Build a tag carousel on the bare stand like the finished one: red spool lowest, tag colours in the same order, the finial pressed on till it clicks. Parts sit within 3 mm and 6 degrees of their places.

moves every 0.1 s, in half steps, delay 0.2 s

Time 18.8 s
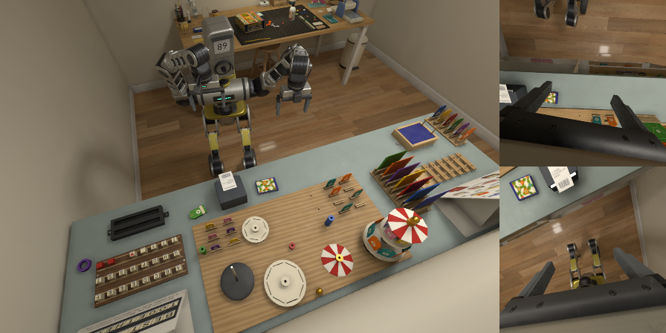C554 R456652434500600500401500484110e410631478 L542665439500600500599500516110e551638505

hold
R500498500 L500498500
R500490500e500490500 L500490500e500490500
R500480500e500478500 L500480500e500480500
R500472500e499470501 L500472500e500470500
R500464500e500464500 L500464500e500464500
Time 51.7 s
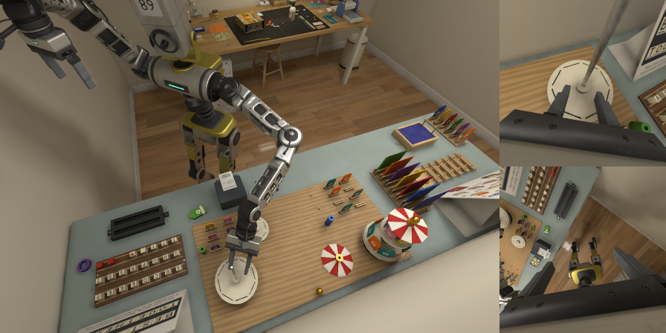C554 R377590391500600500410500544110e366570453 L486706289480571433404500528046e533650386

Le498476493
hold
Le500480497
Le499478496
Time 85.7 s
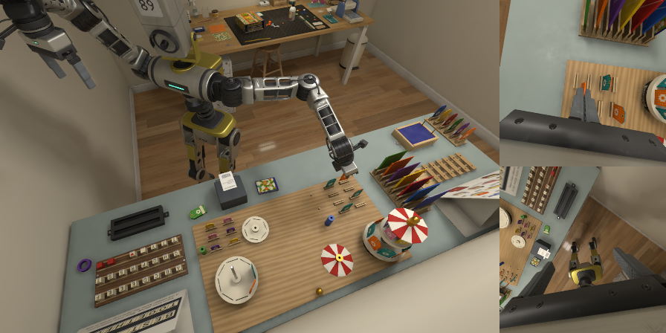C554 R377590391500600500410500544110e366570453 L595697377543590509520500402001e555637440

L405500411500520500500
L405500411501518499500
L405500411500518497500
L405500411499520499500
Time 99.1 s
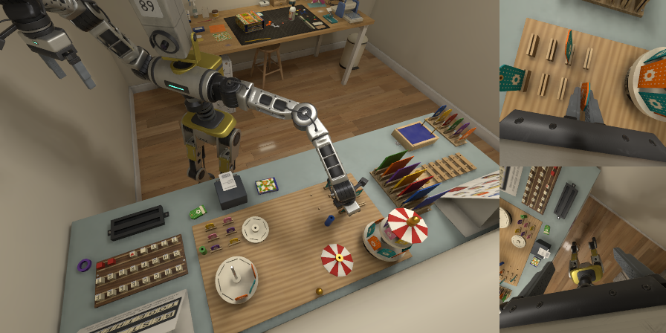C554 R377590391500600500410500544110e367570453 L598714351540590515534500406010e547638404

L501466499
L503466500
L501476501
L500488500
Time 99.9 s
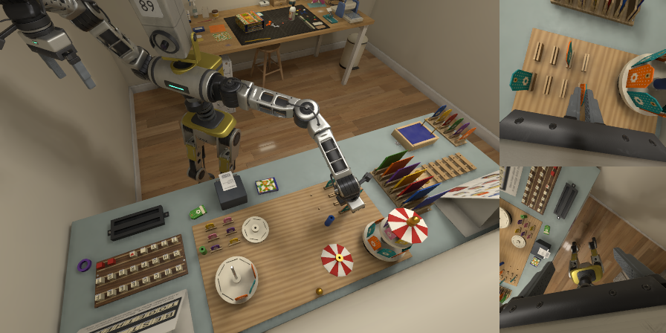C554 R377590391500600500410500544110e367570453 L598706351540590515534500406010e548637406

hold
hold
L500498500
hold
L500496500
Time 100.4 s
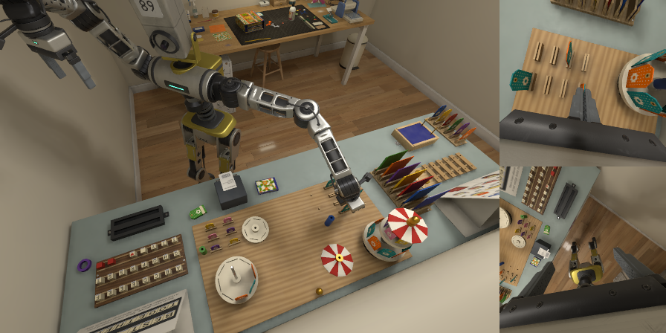C554 R377590391500600500410500544110e367570453 L598706351540590515534500406003e548637406

L500496500
hold
L500498500
hold
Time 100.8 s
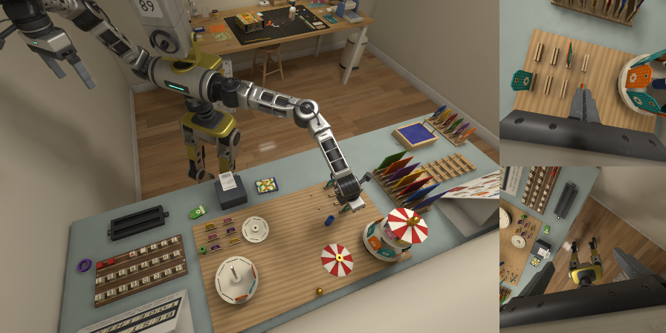C554 R377590391500600500410500544110e367570453 L598705351540590515534500406003e548637407

L500500500
L500500500500500500508
L496500499501500496500
L493500499501502490500
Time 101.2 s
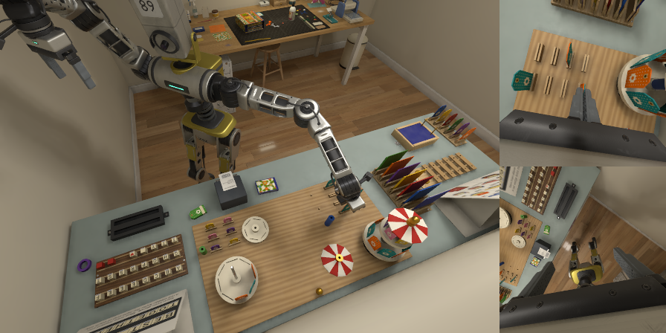C554 R377590391500600500410500544110e367570453 L598705351540590515534500406003e548637407

L496502499
L499506499
L500506500
L499504501
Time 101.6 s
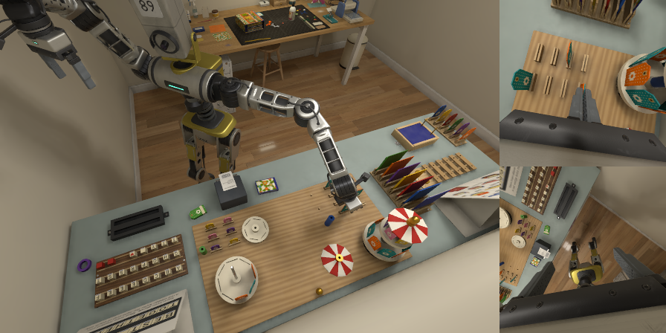C554 R377590391500600500410500544110e367570453 L597705351544588515533499406004e549637408

hold
L500504503
hold
L499506501
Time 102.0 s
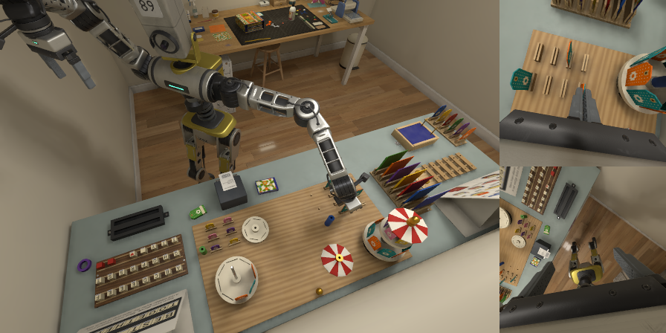C554 R377590391500600500410500544110e367570453 L597706351544588515533499406004e549637408

hold
L500510500
L501514501500500503500
L503518500500500506508
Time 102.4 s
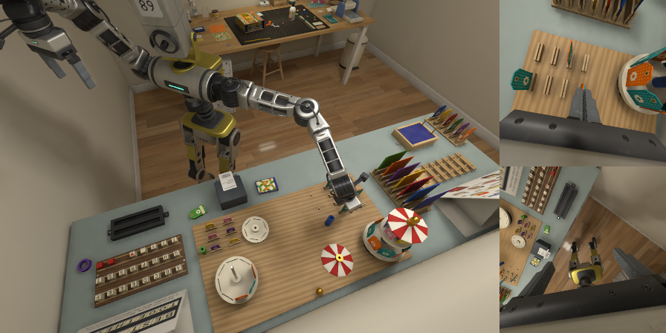C554 R377590391500600500410500544110e367570453 L597706351545588515533499406004e549637408

L503522500500500508500
L504522501499500507500
L504518501499500504500
L501516501
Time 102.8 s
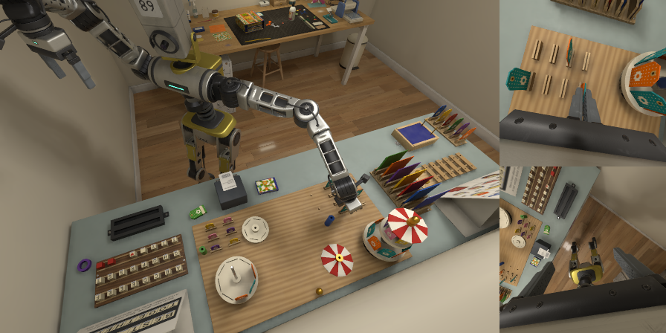C554 R377590391500600500410500544110e367570453 L598709351541590514533500406004e548637406

hold
hold
hold
L503506500500500500510
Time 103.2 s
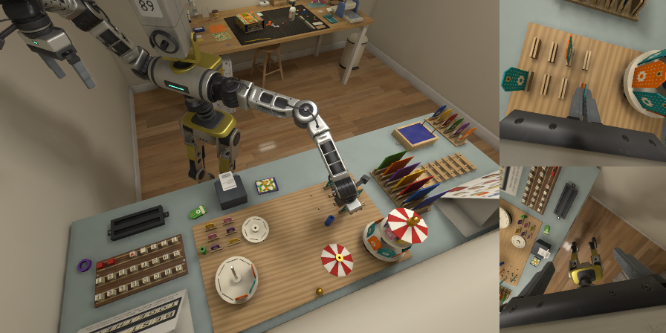C554 R377590391500600500410500544110e367570453 L598711351540591514534500406004e548637406

L501506499500500500506
hold
hold
L499498501
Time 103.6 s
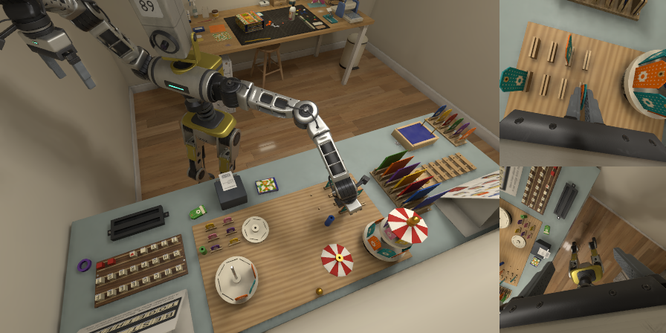C554 R378590391500600500410500544110e367570453 L598712351540591514534500406009e548637405

L500494500
L501488499
L501482499
L500478500
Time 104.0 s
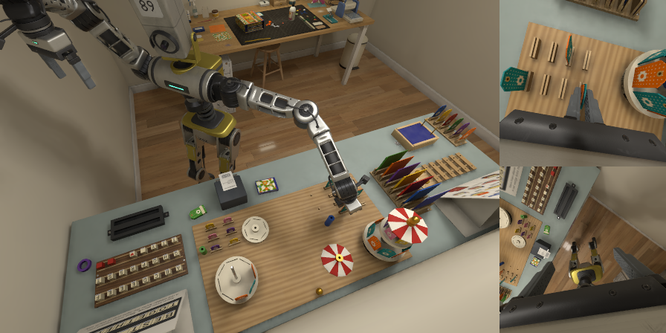C554 R377590391500600500410500544110e367570453 L598710351540591514534500406009e548637406

L501482501
L501490499
L499496499
hold
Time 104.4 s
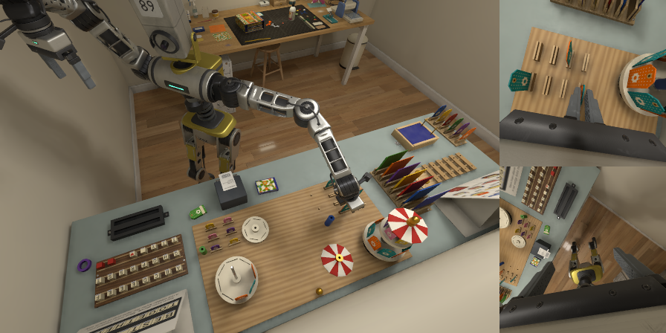C554 R377590391500600500410500544110e367570453 L598707351540591514534500406009e549637407

hold
L500500500500500500491
hold
hold
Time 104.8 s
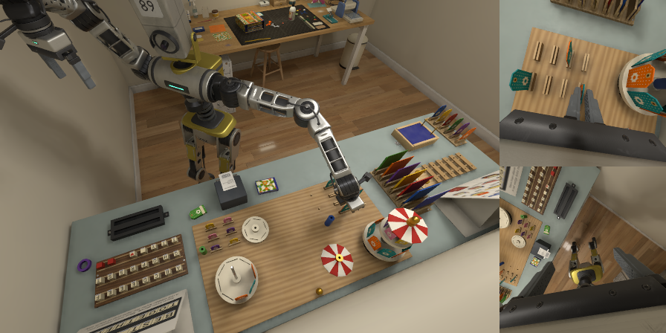C554 R377590391500600500410500544110e367570453 L598706351540591514534500406005e549637407

hold
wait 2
L500484500
L501464499
L500438500500502500500
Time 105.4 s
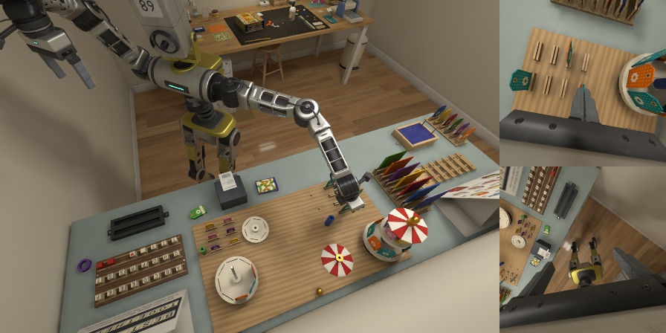C554 R377590391500600500410500544110e367570453 L598705351540591514533500406001e549637408

L499422496
L490428473500508500500
L477448447501514499500
L459474419503518497500
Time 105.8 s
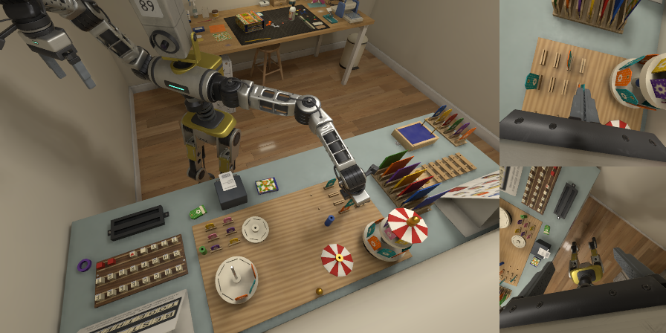C554 R377590391500600500410500544110e367570453 L598692350540591513532499405001e550636410

L445492402501520496500
L427500409501522496500
L410500426500522497500
L397502442500522497500
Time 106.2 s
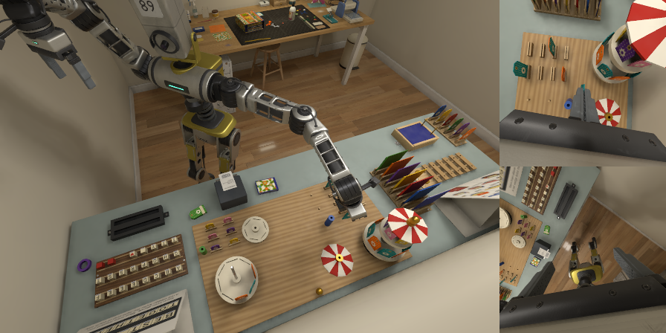C554 R377590391500600500410500544110e367570453 L585687330544590507516500401001e542637395

L389504453500522497500
L385508461500522497500e490496485
Re500500500 L384510465500522497500
L382510466499522499500
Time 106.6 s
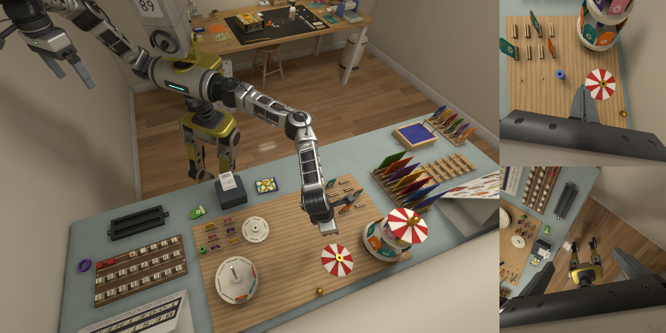C554 R377590391500600500410500544110e367570453 L562688319547589500499500400001e539637391

L382510469500522497500e474502469
L382510466500522497500e466496461
L382510466499520499500
L382510466499520499500
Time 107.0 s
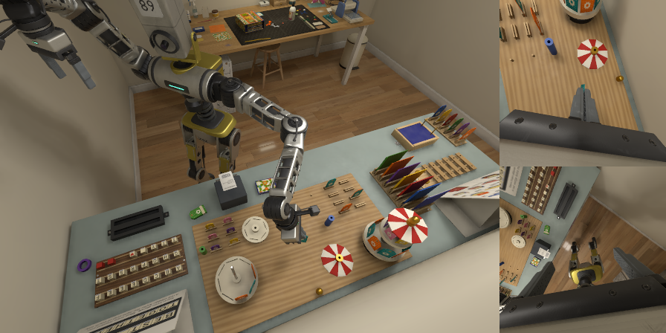C554 R378590391500600500410500544110e367570453 L536690311548587491482500402001e533637384

L382510466500522497500
L382510466500522497500
L385510469499522499500
L398514473499520499500
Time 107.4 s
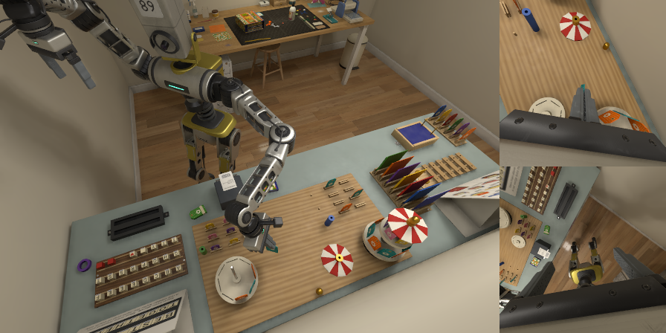C554 R378590391500600500410500544110e367570453 L513692305548586484469500405001e524638377

L416516477499516499500
L449514484500510500500
L479512493
hold
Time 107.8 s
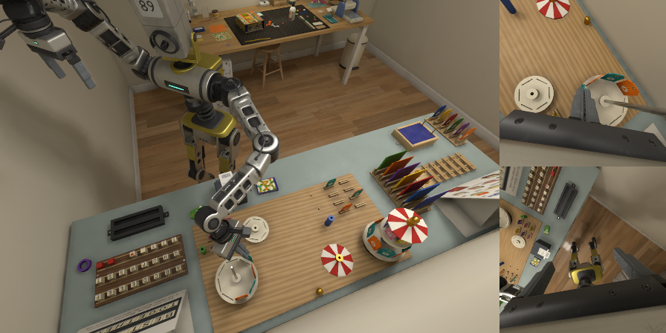C554 R377590391500600500410500544110e367570453 L492695299546586477456500410001e509640369

hold
L500500500
hold
hold
L503500500
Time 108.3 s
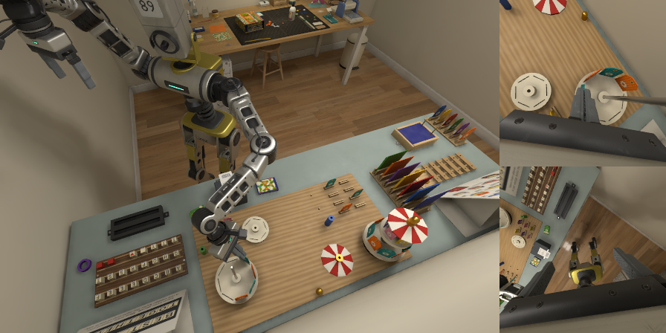C554 R377590391500600500410500544110e367570453 L491696298546586477456499410001e509641369

L506502497499502499500
L504506499
L503510500
L500508497
hold
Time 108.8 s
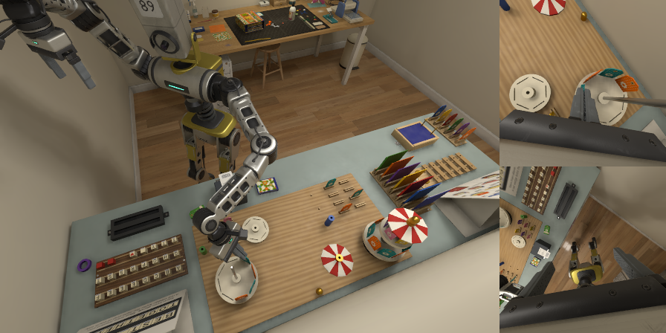C554 R377590391500600500410500544110e367570453 L492697298546585476455499411001e509641369

L497500497
L499500499
L497502500501500501500
L496504501504500504500
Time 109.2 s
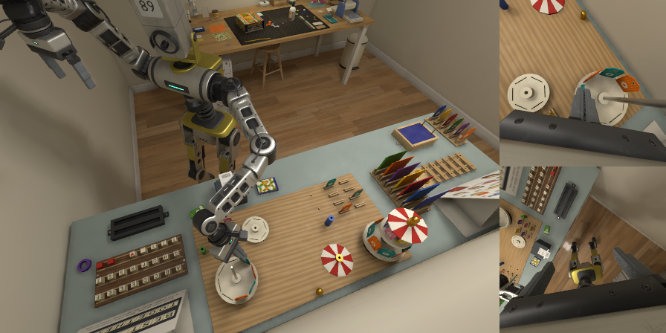C554 R377590391500600500410500544110e367570453 L492697298546585476455499411001e509641369

L500504500506500511500
L507504498507500515500
L508506497506500511500
L504508499
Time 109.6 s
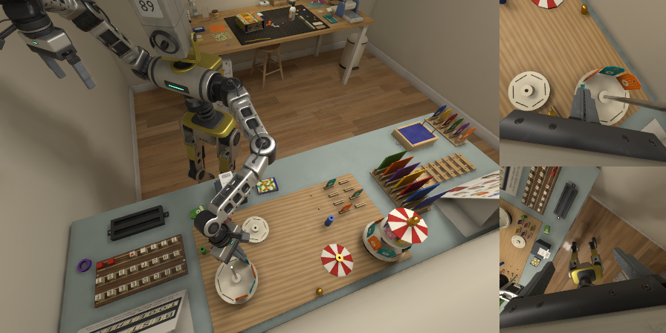C554 R377590391500600500410500544110e367570453 L492698298540589480455500411001e510641369

hold
hold
hold
L501504499
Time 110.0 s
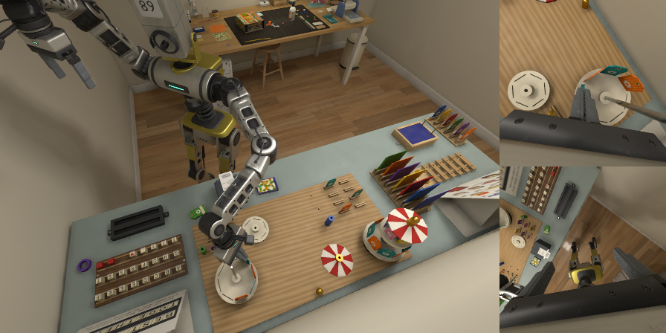C554 R377590391500600500410500544110e367570453 L492699297538590480455500411001e510642369

L503508497500502500500
L508508494500514500500
L514504491500528500500
L521500484500548500500
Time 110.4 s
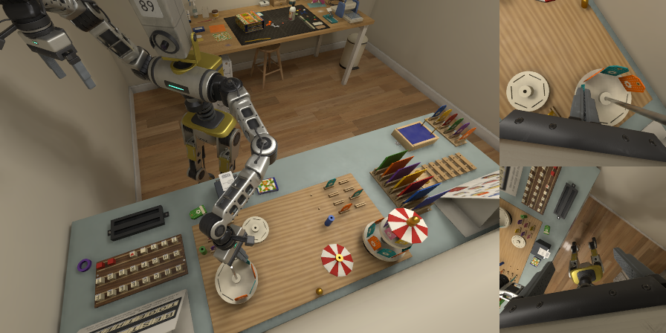C554 R377590391500600500410500544110e367570453 L493700297538590480453500412001e510642369

L524500476500564500500
L522500469500570500500
L518500467500568500500
L512498473500556500500
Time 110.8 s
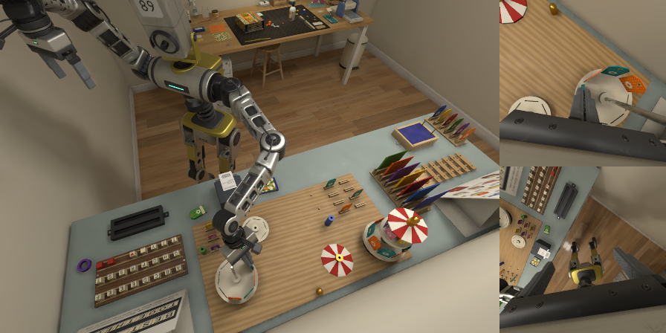C554 R377590391500600500410500544110e367570453 L497701293527590467423500436001e517642373

L507498482500538500500
L504500490500520500500
hold
hold
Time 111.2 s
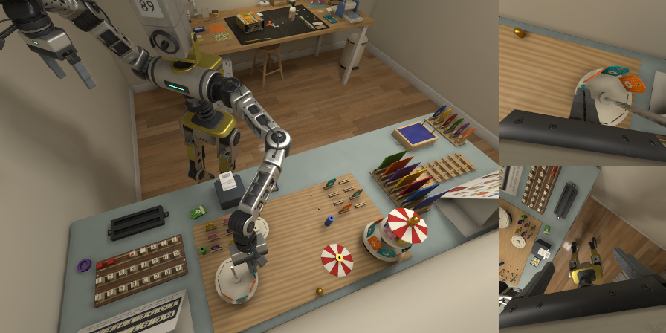C554 R377590391500600500410500544110e367570453 L500700288513590460405500469001e521642375

hold
hold
L500500500500500500519
hold
hold
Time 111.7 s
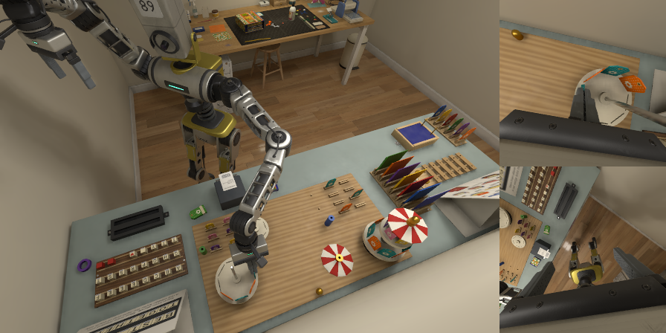C554 R377590391500600500410500544110e367570453 L500700288513590459405500469001e522642375

hold
L500492500
L501480501
L514462508500494500500
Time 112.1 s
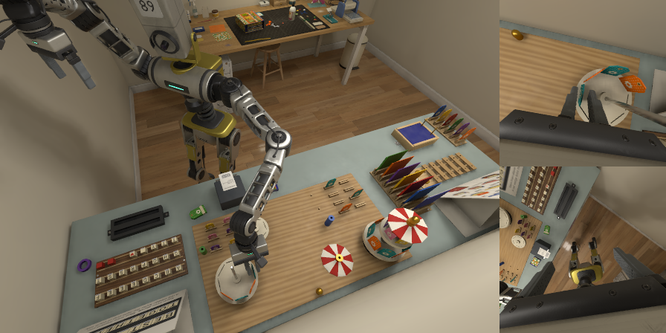C554 R377590391500600500410500544110e367570453 L500700288513590459405500469020e522642375

L533442521500482500500e526474517
L557432536500470500500
L579430551500460500500
L594442558500456500500
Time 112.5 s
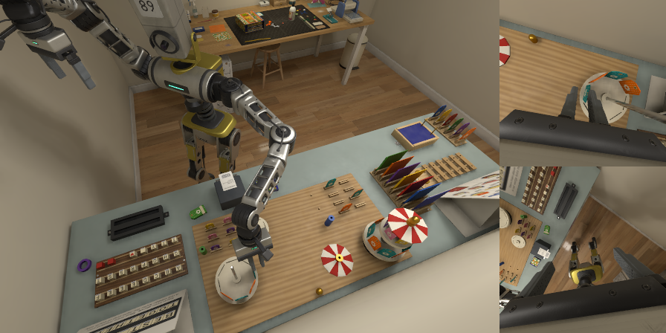C554 R377590391500600500410500544110e367570453 L505690291517590460408500461020e525639377

L601458562500454500500
L606476566501452501500
L608492569503452500500
L610500571501452499500
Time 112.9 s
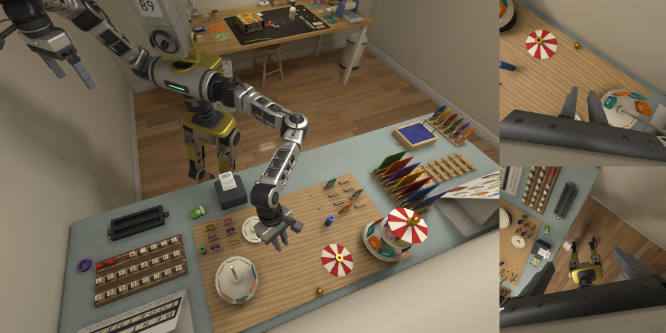C554 R377590391500600500410500544110e367570453 L525679304528590468426499433020e535635387

L610502571500454500500
L608512569500454500500
L603528566500454500500
L600544564501454499500
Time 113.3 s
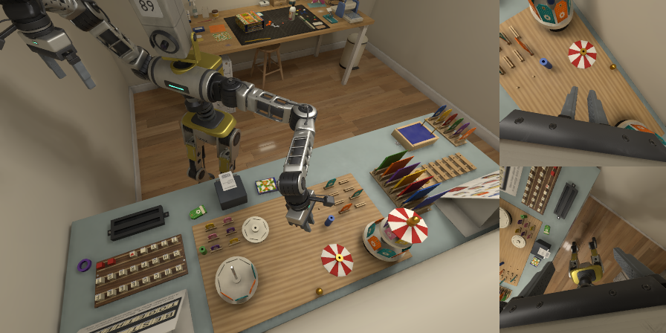C554 R377590391500600500410500544110e367570453 L552679321538590482458499409020e546635402

L600554564501452501500
L597558564501452501500e513504524
L597558564500454500500e509506517
L594558561500454500500e506504508
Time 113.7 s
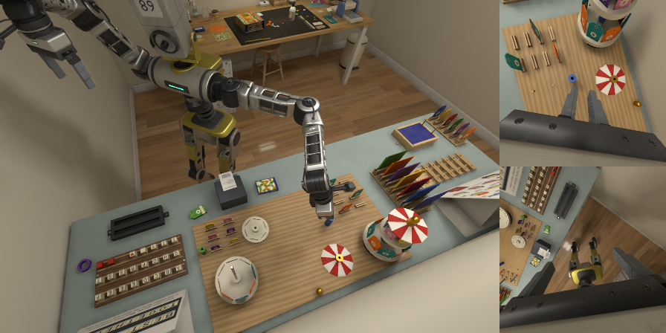C554 R377590391500600500410500544110e367570453 L572689334542591495489500401020e549635408

L596556562500454500500e501502499
L581548554499462499500e498502490
L559534537500472497500e494502486
L533520521500484500500e494502486
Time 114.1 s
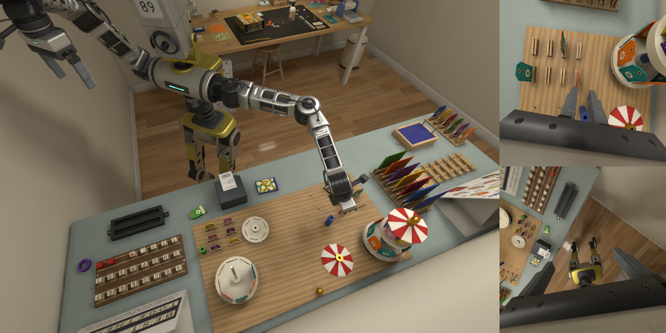C554 R377590391500600500410500544110e367571453 L592702347541591510524500403020e550636410

L511508508500494500500e496502493
Le500502500
hold
hold
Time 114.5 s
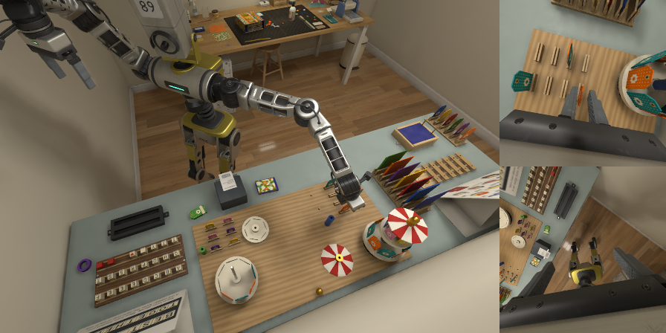C554 R377590391500600500410500544110e367571453 L598706352540591514534500406020e549637408

L499508499
L496516499
L494526497
L493532496
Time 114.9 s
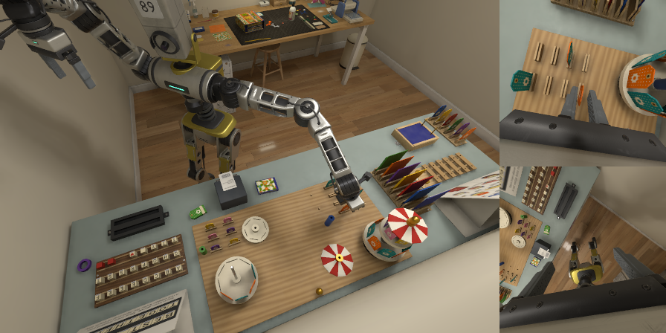C554 R377590391500600500410500544110e367571453 L598707351540591514534500406020e549637408

L494526497
L497516500
hold
hold
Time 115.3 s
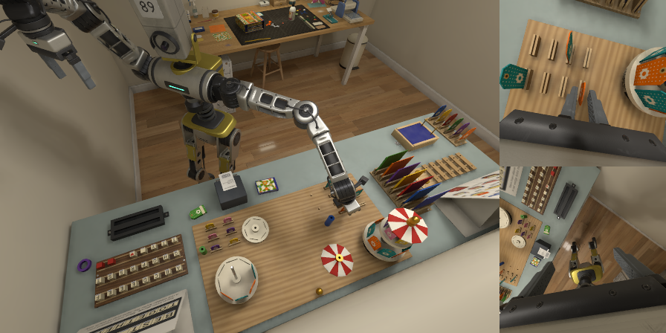C554 R377590391500600500410500544110e367571453 L597712351540591514534500406020e548638406

L500500500501500501480
hold
L500500500500500500500
hold
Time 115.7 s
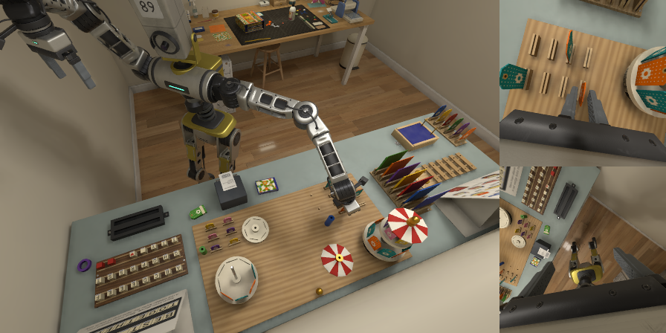C554 R377590391500600500410500544110e367571453 L597713351540591514533500406006e548638405

hold
hold
L500488500
L499472499500502500500
L494444497500508500500
